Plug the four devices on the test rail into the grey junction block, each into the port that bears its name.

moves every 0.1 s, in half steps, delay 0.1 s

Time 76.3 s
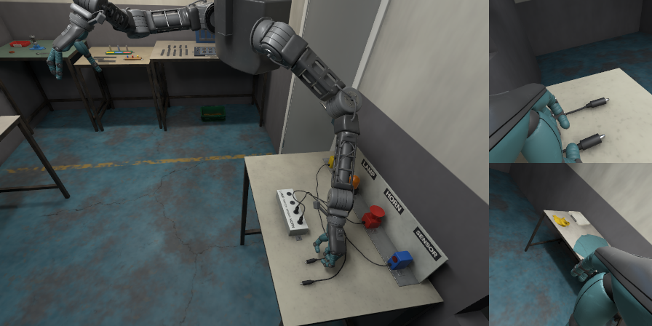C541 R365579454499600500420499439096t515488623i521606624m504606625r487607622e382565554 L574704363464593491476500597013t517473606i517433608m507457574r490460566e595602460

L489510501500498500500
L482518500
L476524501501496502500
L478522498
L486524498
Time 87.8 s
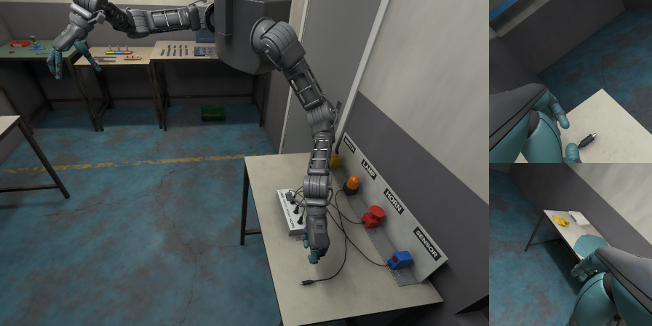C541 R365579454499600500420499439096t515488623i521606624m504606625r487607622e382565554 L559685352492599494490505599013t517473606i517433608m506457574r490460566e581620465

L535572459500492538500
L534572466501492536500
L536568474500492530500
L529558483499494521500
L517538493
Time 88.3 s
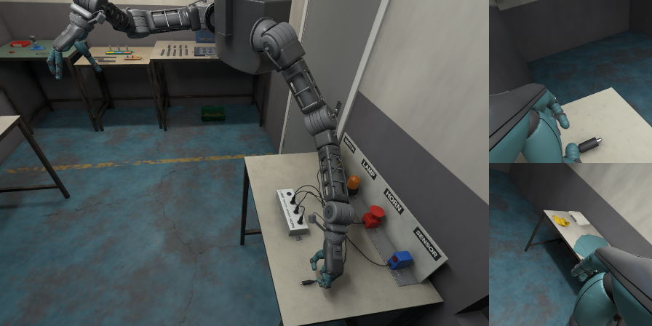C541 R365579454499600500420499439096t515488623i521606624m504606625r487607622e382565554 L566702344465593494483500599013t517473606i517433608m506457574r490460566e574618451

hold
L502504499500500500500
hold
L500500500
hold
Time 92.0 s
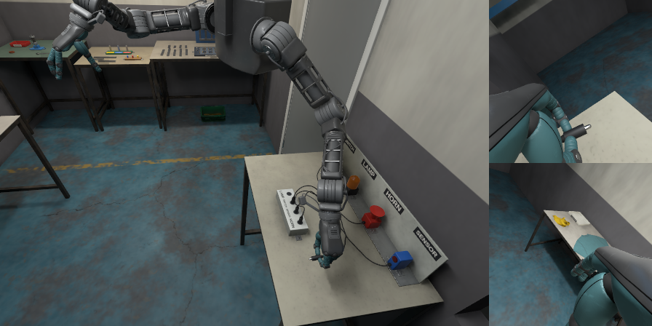C541 R365579454499600500420499439096t515488623i521606624m504606625r487607622e382565554 L565677353501600494491506599000t519464606i518443608m506456564r490459557e590612467

L479462608499510460500
L476482614499510460500
L474494615501508459500e514496570
L472502616501508459500e510496562
L472502616501508459500e509494556
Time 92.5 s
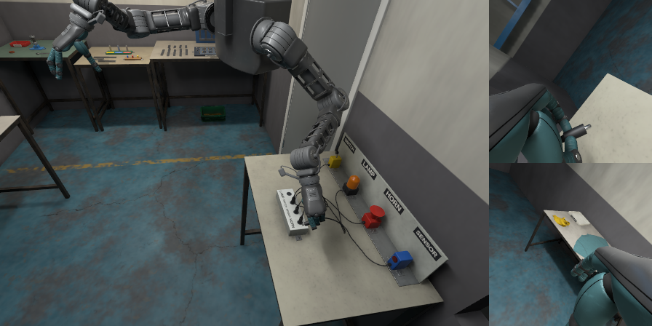C541 R365579454499600500420499439096t515488623i521606624m504606625r487607622e382565554 L562669380535593491501509600000t518464606i518443608m506455563r490458556e595611485

L473504618501508459500e505494554
L472502616499508460500e503492548
L474502615499508460500e502494542
L474504615501508459500e500496534
L476504614500508457500e495500530
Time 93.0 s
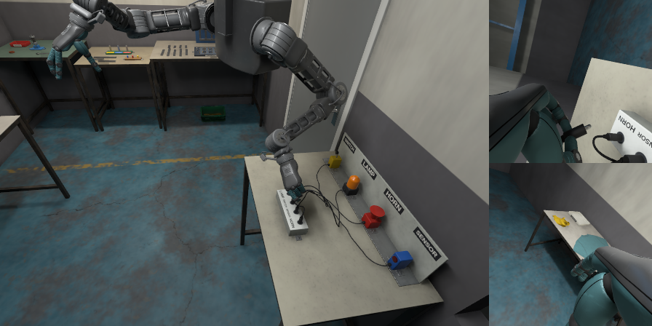C541 R365579454499600500420499439096t515488623i521606624m504606625r487607622e382565554 L556668409564576487511508599000t519464606i518443608m506455563r490458556e596610497

L477512611498508458500e490506523
L478528609498508458500e483516520
L486554586499506460500
L496584549501506459500
L515592515499506464500
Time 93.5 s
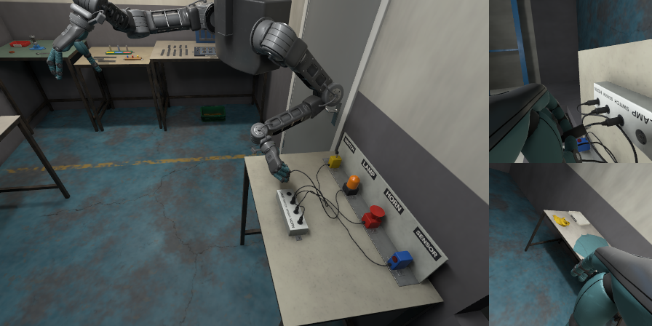C541 R365579454499600500420499439096t515488623i521606624m504606625r487607622e382565554 L552674434585549481520503598000t519464606i518443608m506455563r490458556e590615501

L534576496500504475500
L539548493500502487500
L526522493
hold
hold
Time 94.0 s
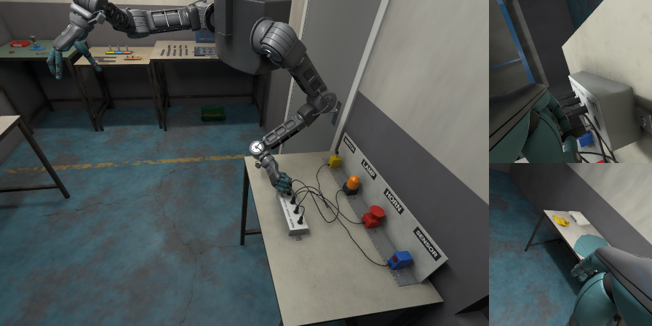C541 R365579454499600500420499439096t515488623i521606624m504606625r487607622e382565554 L558687434591534478523500597000t519464606i518443608m506455563r490458556e588618500

hold
hold
L500504496503500492500
L499510494503500485500
L499512494
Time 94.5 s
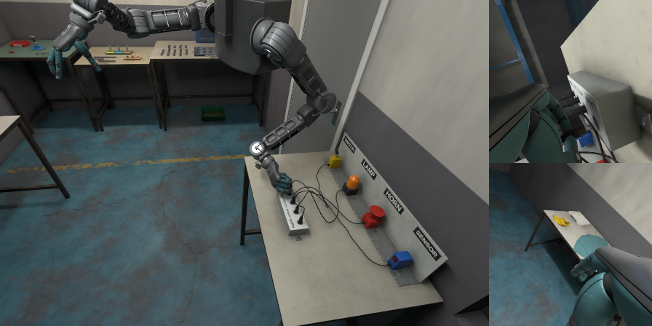C541 R365579454499600500420499439096t515488623i521606624m504606625r487607622e382565554 L558688433593530479523498597000t519464606i518443608m506455563r490458556e586619499

L499510498500500496500
L501508502
L501508502
L499508503
L500508504
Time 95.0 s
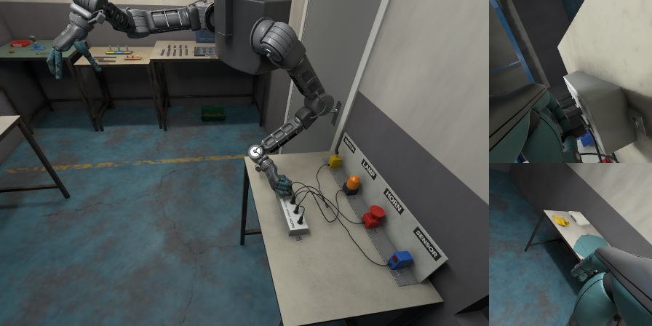C541 R365579454499600500420499439096t515488623i521606624m504606625r487607622e382565554 L558690433594528478523498597000t518464606i518443608m506455563r490458556e585620498

L500508504
hold
hold
hold
hold
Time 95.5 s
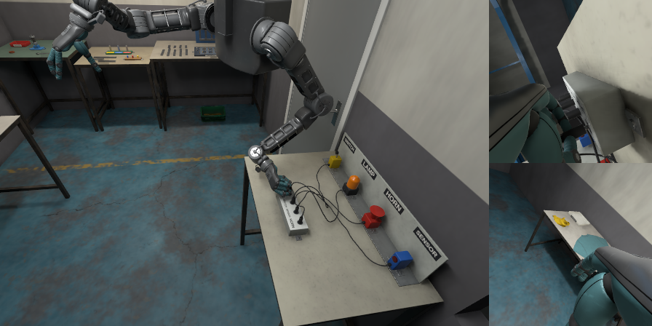C541 R365579453499600500420499439096t515488623i521606624m504606625r487607622e382565554 L558690433593528478523498597000t518464606i518442608m506455563r490458556e585621498

hold
L501508506
L500512509
L501516511t503477484i506525480r500499500
L500518513
L501518515
L502520517
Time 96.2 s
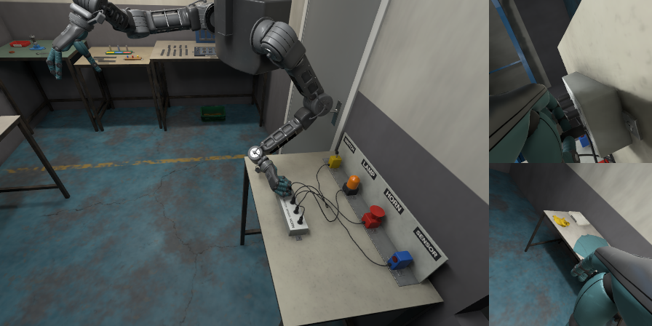C541 R365579453499600499420499439096t515488623i521606624m504606625r487607622e382565554 L558692433593528478523499597000t517463605i518442608m506455563r490457556e584621499

L505518518
L505518518
L503514514
L501510511
L501506506e503500489
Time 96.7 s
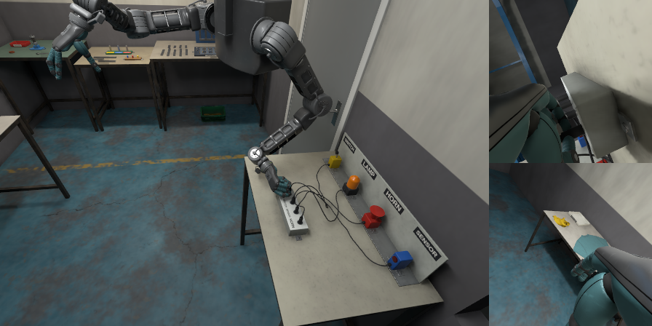C541 R365579453499600499420499439096t515488623i521606624m504606625r487607622e382565554 L558692433593529478523499597000t516463605i518442608m506455563r490457556e584622499

L499502503
hold
hold
hold
L501502502t502487493i503514492
L502500499t500499500i500501500
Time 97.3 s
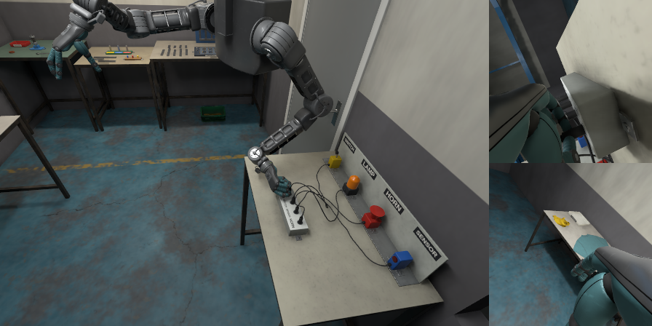C541 R365579453499600500420499439096t515488623i521606624m504606625r487607622e382565554 L558692433593528478523498597000t517464605i518442608m506455563r490457556e584621497

Lt500502500i500498500
L498500501t500504500i500496500
L480496506t500508501i499492499m500501503r500501502
L460486510t500509502i499492499m500501506r500502506
L447458512501500506500t500504500i499496500m500500506r500503507
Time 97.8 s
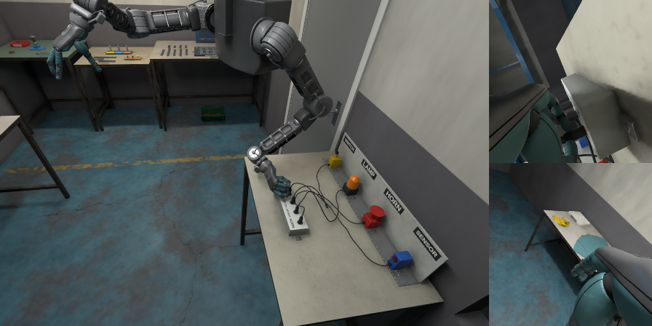C541 R365579454499600500420499439096t515488623i521606624m504606625r487607622e382565554 L554691434593528479523497597012t517472607i517434608m506456566r490458558e583623498

L448428513504500512500m500500506r500502506
L454414528505500518500m500500506r500500504
L456416545504500521500i500501500
L455428566505500522500r500500502
L456440579505500522500e506478555
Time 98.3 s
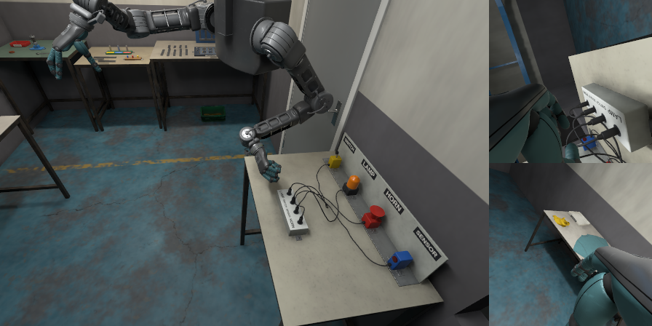C541 R365579454499600500420499439096t515488623i521606624m504606625r487607622e382565554 L542673443588543480523498597013t517473606i517433608m506456574r490460565e586618504

L456452588507500521500
L457460590507500521500
L461466581505500518500
L468472568503500514500
L481484541
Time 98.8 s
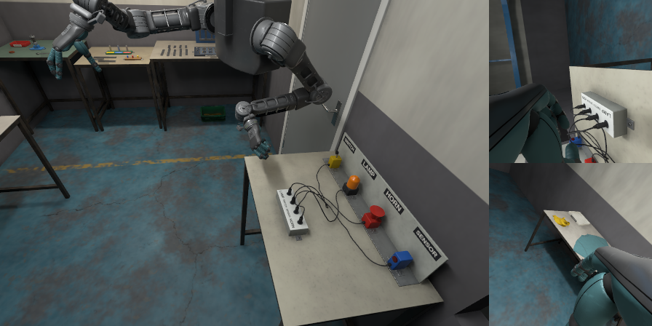C541 R365579454499600500420499439096t515488623i521606624m504606625r487607622e382565554 L532663463579558482524497597013t517473606i517433608m506456574r490460566e586614516

hold
hold
hold
hold
hold
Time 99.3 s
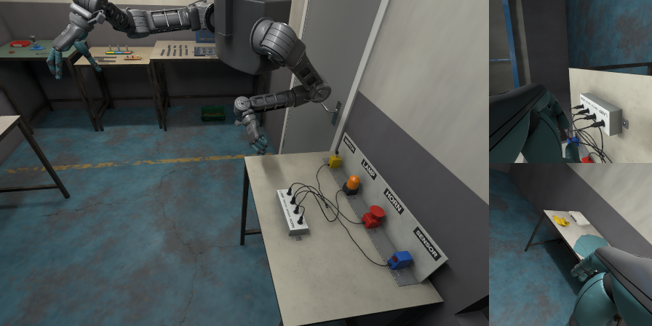C541 R365579454499600500420499439096t515488623i521606624m504606625r487607622e382565554 L531662465579559482524497597013t517473606i517433608m506456574r490460566e586613517

L500500500
hold
hold
hold
hold
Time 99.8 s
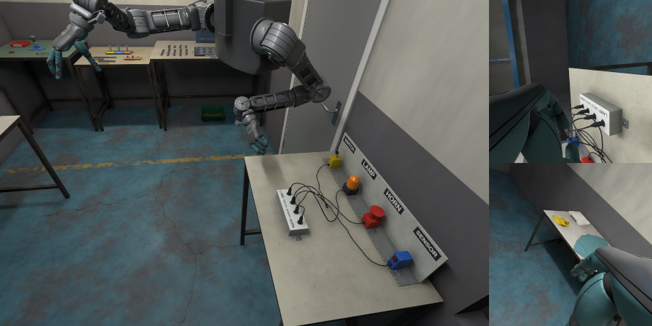C541 R365579454499600500420499439096t515488623i521606624m504606625r487607622e382565554 L531662465579559482524497597013t517473606i517433608m506456574r490460566e586613517

done
